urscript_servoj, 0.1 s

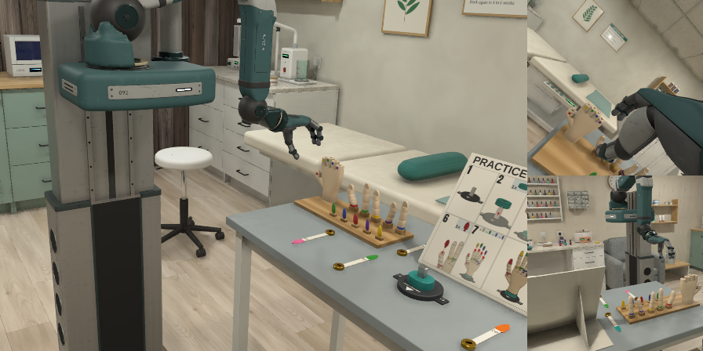R joints -90 60 120 -66 0, 41 543 203, 0 47 -88, 0 88 47, 60, tips 15 9 124, 21 84 126, 4 84 126. Torso joints 870. Base. Camera 1179 -385 587, -78 54 -31, 56 83 5
servoj([-1.5754, 1.0537, 2.1017, -1.1473, 0.0008])
rq_move(97)
set_thumb([0.015, 0.009, 0.124])
set_index([0.021, 0.084, 0.126])
set_middle([0.004, 0.084, 0.126])
set_torso([0.870])
set_base([0.000, 0.000, 0.0000])

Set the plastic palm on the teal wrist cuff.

servoj([-1.5731, 1.0539, 2.1015, -1.1473, 0.0014])
set_base([-0.023, 0.000, 0.0001])
